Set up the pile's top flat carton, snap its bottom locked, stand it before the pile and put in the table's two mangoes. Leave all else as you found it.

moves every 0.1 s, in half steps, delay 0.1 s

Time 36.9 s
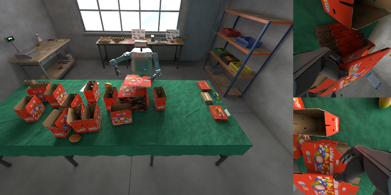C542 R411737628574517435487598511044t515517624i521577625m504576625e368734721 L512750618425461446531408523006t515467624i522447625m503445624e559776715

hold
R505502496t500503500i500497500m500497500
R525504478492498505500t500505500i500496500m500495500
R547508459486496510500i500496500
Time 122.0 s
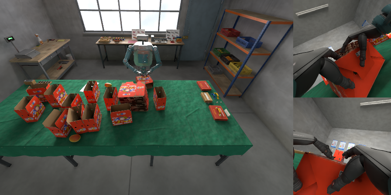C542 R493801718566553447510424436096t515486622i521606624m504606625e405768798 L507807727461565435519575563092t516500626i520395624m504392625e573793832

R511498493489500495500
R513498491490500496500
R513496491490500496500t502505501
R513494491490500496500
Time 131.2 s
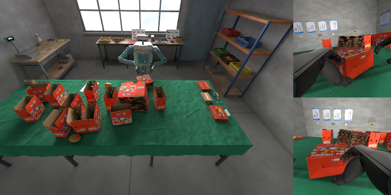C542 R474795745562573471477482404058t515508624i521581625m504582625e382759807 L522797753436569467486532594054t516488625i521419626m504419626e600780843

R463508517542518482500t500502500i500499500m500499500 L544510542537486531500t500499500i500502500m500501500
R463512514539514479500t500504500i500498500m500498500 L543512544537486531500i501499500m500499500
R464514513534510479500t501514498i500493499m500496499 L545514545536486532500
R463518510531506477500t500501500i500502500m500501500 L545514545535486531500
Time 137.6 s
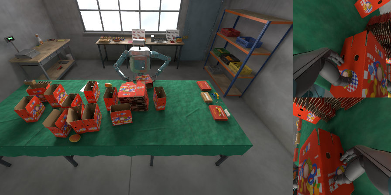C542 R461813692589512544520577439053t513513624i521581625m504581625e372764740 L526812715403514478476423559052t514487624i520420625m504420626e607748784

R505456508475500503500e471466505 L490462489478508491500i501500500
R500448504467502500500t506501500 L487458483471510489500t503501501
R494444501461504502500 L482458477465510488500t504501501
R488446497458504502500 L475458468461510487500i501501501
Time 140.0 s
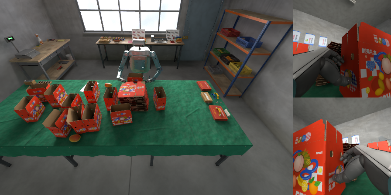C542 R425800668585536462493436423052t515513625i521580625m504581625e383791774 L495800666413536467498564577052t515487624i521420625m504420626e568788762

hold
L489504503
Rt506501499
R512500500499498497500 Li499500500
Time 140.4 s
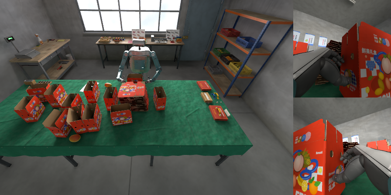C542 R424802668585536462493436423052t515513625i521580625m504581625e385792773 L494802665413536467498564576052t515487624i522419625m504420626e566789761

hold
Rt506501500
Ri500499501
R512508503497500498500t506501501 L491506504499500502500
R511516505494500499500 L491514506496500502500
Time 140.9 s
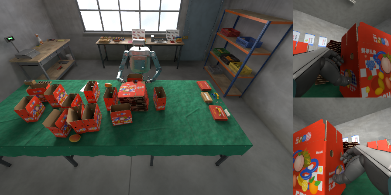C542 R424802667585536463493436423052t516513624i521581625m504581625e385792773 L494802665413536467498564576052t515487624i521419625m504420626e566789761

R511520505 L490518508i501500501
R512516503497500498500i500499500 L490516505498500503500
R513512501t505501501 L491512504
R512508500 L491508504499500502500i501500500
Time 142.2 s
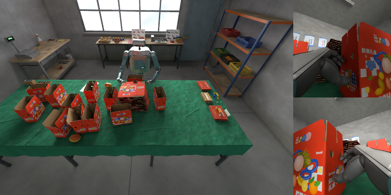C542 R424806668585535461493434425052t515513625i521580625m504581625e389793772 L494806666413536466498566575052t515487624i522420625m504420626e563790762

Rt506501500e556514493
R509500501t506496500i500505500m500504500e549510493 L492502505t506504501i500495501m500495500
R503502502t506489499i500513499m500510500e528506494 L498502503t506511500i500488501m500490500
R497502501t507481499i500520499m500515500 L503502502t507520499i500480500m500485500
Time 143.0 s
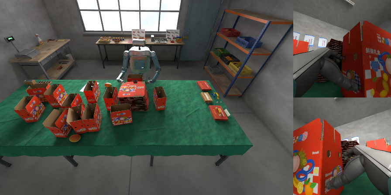C542 R422806668586534461492434425096t521488623i521604625m504601626e399796771 L495806666413535466498566575096t522512623i521397625m504399626e564790763

R443452509517524499500t495504501 L554468501510498495500t494495502i500499500m500498500
R449438513518526497500t496505502 L551454501513496494500
R462424516518530497500 L542440505513496494500t498496501
R472414518520530498500e441482553 L531430510513496494500
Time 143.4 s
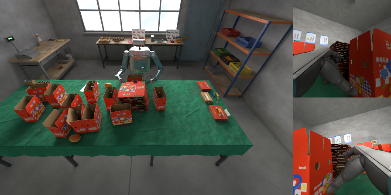C542 R411797670579539452480443420096t516486623i521604625m504606625e392796780 L506800666414540467498561579096t516514622i521394624m504394625e577783763

R478412517518528497500e476492530 L526426511513498494500
R479414511519530496500e521508504 L522428509514498492500
R475420503521534497500e548518476 L524426508516496493500
R466424498524538496500 L525424506519496493500
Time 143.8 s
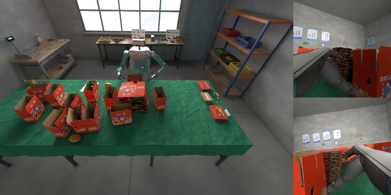C542 R405779673568545443462454419096t515488623i521604625m504606625e387794787 L512785669417548470499552585096t515512623i521394624m504394625e592768761

R467434493524536496500 L522430502517496492500
R469444490521532497500 L523436498517496492500
R472450487518528497500 L521442497517496492500
R476454490517526499500 L522446495517496492500e517410492
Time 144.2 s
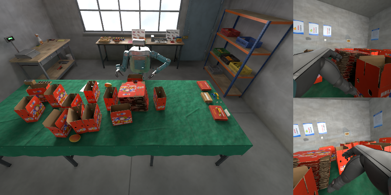C542 R398765671554554435442468425096t515488623i521604625m504606625e395796775 L516770669421556474499541591096t515512623i521394624m504394625e602745757

R479458489517526499500 L520448494517496492500e509422494
R478458486517526499500 L521446492517496492500e505428496
R476454485519528500500 L522440490520496491500e500436496
R472450485522530499500 L524436489522496490500
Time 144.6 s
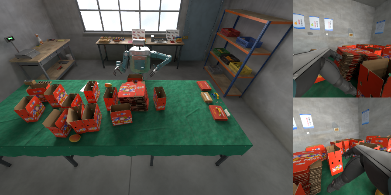C542 R393756669542561433428478435096t515488623i521604625m504606625e396792760 L521760668426563478497530595096t515512623i521394624m504394625e604727755

R470444484523532498500 L524430489525496487500
R469440481524534499500 L526426488525494487500
R478456486517526499500 L516446493519496493500
L506476499
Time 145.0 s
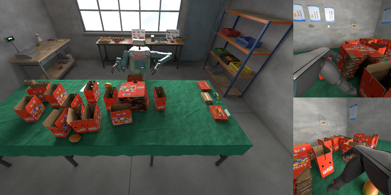C542 R386745665527571436414489451096t515488623i521604625m504606625e394779741 L527746666432572487495513599096t515512623i521394624m504394625e604717754

R497498501
hold
hold
hold
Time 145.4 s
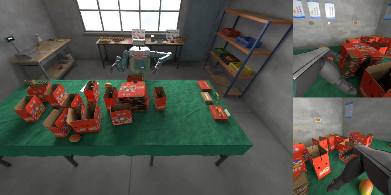C542 R385743665524573436411490455096t515488623i521604625m504606625e394776738 L528743666433573489495510599096t515512623i521394624m504394625e603716753

hold
R502500501 L501502503
hold
R502502501
hold
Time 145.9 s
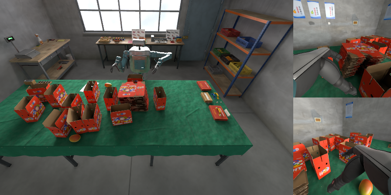C542 R385743665524573436411490455096t515488623i521604625m504606625e394776738 L528743666433573489495510599096t515512623i521394624m504394625e603716754

R500500500
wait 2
R500494500 L500494500
R499484502e510484499 L500484500e500500500
R499472502e518472502 L499472502e497492501
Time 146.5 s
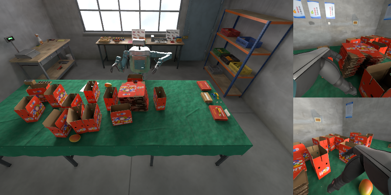C542 R385742665524573436411490455096t515488623i521604625m504606625e394776738 L528743666433573489495510599096t515512623i521394624m504394625e603716754

R501462503e520462506 L501462503e497480501
R502456501e517454503 L502454501498500499500e496474502
R500448500e517448499 L500448500e496472500
R500446500e515446498 L500448500e496470500
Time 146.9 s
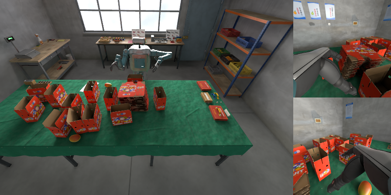C542 R385734665524573436411490455096t515488623i521604625m504606625e397768738 L528735667433573489495510599096t515512623i521394624m504394625e603713754

R500452500e512452503 L500452500e496466500
R500456500e513456506 L500458500e494466501
R500458500e512456507 L500458500e494466501
R500454500e511452505 L500454500e496464500
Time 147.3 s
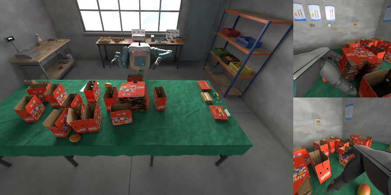C542 R385724665524573436411490455096t515488623i521604625m504606625e400757738 L528724667433573489495510599096t515512623i521394624m504394625e602706754

R500458500e510454506 L500456500e496464500
R500458500e510456506 L500458500e496466500
R500458500e508454505 L500458500e496466500
R500456500e510454504 L500456500e496464500
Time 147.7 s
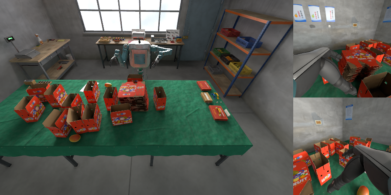C542 R385715665524573437411490455096t515488623i521604625m504606625e402747739 L528715667433573489495510599096t515512623i521394624m504394625e601699754

R500460500e508456505 L500460500e496466500
R501460498e508456505 L501460498e496466500
R501456498e510454504 L501456498e494466499
R500454500e511452502 L498454499e494466499
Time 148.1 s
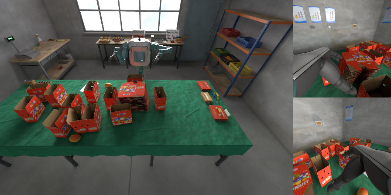C542 R385706665525573437411490455096t515488623i521604625m504606625e404738740 L528706667433573489495510599096t515512623i521394624m504394625e600691755

R500456500e511454502 L498456499e494468499
R500460500e511456502 L500460500e496470500
R500462500e511458502 L500462500e496470500
R498462499e512458503 L500462500e494472499
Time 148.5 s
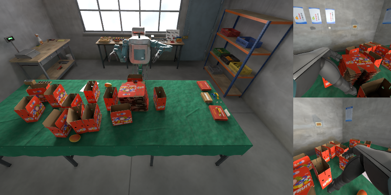C542 R385696665525573436411490455096t515488623i521604625m504606625e406728741 L528697666433573489495510599096t515512623i521394624m504394625e599684754

R498464499e514458504 L500464500e494474499
R501472498e514462508 L501472498e494476499
R501482498e515474507 L501482498502500501500e494488499
R500492500e512488500 Le495502497
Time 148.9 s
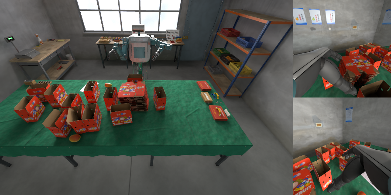C542 R385689665525573437411490455096t515488623i521604625m504606625e409719742 L528689666433573489495510599096t515512623i521394624m504394625e598679754

Re507498497
hold
hold
hold
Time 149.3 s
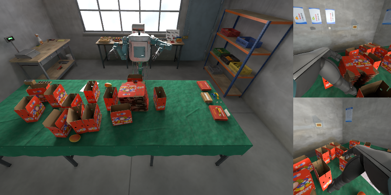C542 R385688665524573437411490455096t515488623i521604625m504606625e411718742 L528689666433573490495509599096t515512623i521394624m504394625e597679754

hold
hold
hold
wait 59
R523512505504484498500e482508510
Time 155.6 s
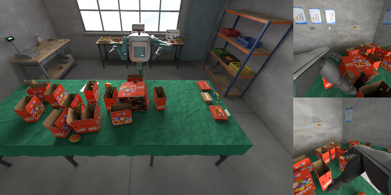C542 R385688665524573436411490455096t515488623i521604625m504606625e411718742 L528688666433573489495510599096t515512623i521394624m504394625e597679754

R547524508507466497500e462516519
R557530514509460496500e455518523
R557530519509460496500e452516524
R556528523509458494500e452512524
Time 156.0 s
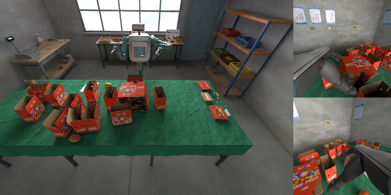C542 R393692667537575445421494439096t515488623i521604625m504606625e405720745 L528688666433573490495510599096t515512623i521394624m504394625e597679754

R556528528509458494500e452510527
R555526532510458495500e461508525
R550526534509462496500e479510518
R533516523505474496500
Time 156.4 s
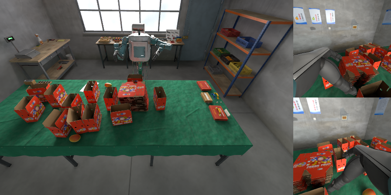C542 R405698673553577464443501418096t515488623i521604625m504606625e395723750 L528688666433573489495510599096t515512623i521394624m504394625e597679754

hold
hold
hold
hold
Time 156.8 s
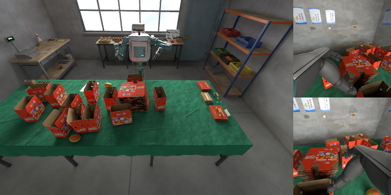C542 R410700677558577472452504412096t515488623i521604625m504606625e395724751 L528688666433573489495510599096t515512623i521394624m504394625e597679754

hold
hold
B500496500
B500490500
B501483500
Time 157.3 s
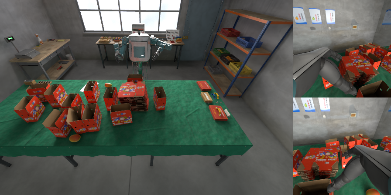C542 R409700676558577472452504412096t515488623i521604625m504606625e394724751 L527688666432573489495510599096t515512623i521394624m504394625e597679754

B502477500
B502471500
B502466500
B502461499
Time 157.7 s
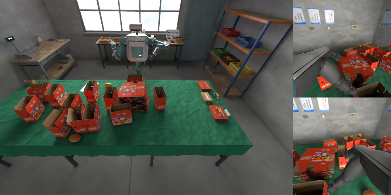C542 R398700676558577472452504412096t515488623i521604625m504606625e385724751 L516688666433573490495510599096t515512623i521394624m504394625e587679754

B503456499
B503451500
B503446500
B504442500
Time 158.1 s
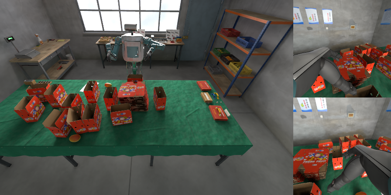C542 R377700675558577472452504412096t515488623i521604625m504606625e365724750 L495688665433573490495510599096t515512623i521394624m504394625e568679753

B504439500
B504436499
B504434499
B504432500
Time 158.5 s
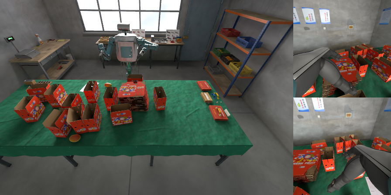C542 R349700674558577471452504412096t515488623i521604625m504606625e338724749 L467688664433573490495510599096t515512623i521394624m504394625e540679752

B505430500
B505429499
B505429499
B504429500
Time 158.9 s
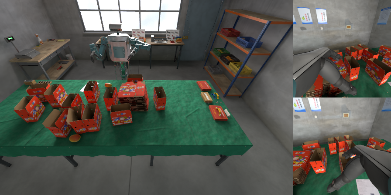C542 R317700673558577471452504412096t515488623i521604625m504606625e307724748 L435688663433573490495510599096t515512623i521394624m504394625e509679750

B504430500
B504431499
B504432499
B504435500
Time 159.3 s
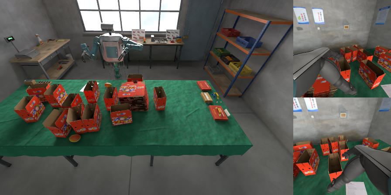C542 R286700673558577471452504413096t515488623i521604625m504606625e275724748 L404688662433573490495510599096t515512623i521394624m504394625e478679749

B504438500
B504441500
B504445500
B504449499
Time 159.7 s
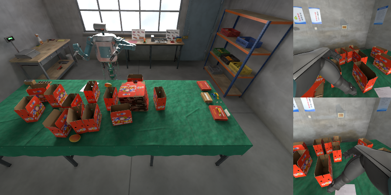C542 R258700672558577471452504413096t515488623i521604625m504606625e247724747 L376688661433573490495510599096t515512623i521394624m504394625e449679748

B503454499
R503500499 B502459500
B502464500
B502469500
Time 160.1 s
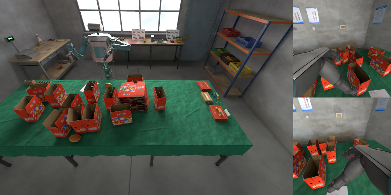C542 R238700671558577471452504413096t515488623i521604625m504606625e226724746 L356688660433573490496510599096t515512623i521394624m504394625e428679747

B502475500
B501481500
B501487500
B501493500
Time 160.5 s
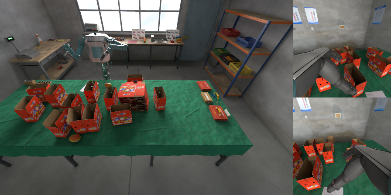C542 R227700670558577471452504413096t515488623i521604625m504606625e214724746 L346688659433573490496510599096t515512623i521394624m504394625e417679747

hold
hold
hold
hold
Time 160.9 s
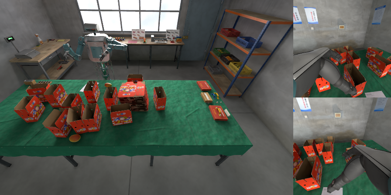C542 R227700670557577471452504413096t515488623i521604625m504606625e212724745 L345688659433573490496510599096t515512623i521394624m504394625e415679746

hold
hold
hold
hold
hold
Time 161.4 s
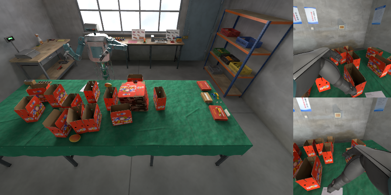C542 R227700670557577471451504413096t515488623i521604625m504606625e212724745 L345688659433573490496510599096t515512623i521394624m504394625e415679746

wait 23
B500499500
B499495500
B498489501
B498484502
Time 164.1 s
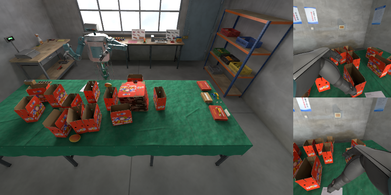C542 R226700671557577471451504413096t515488623i521604625m504606625e212724746 L344688660432573490496509599096t515512623i521394624m504394625e414679747

B498478502
B497473502
B496469502
B495464503
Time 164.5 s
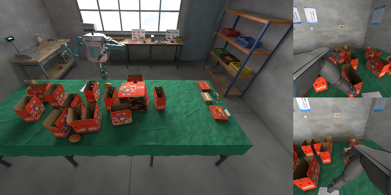C542 R216700672558577472452504412096t515488623i521604625m504606625e203724747 L334688661433573490495509599096t515512623i521394624m504394625e405679749

B495459504
B494455504
B494451504
B493448504
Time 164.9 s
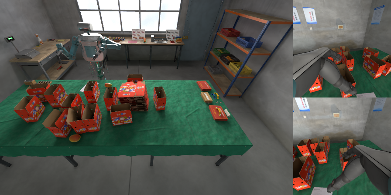C542 R199700674558577472453504412096t515488623i521604625m504606625e186724748 L317688665433573489494510599096t515512623i521394624m504394625e388679753

B493444504
B492441505
B492438505
B492435505
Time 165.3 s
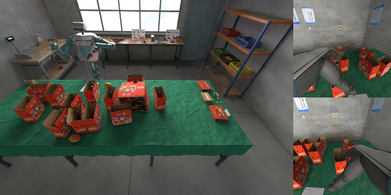C542 R175700677558577473454504411096t515488623i521604625m504606625e162724751 L294688669433573488492510599096t515512623i521394624m504394625e364679758

B492433506
B492431506
B491430506
B491429506
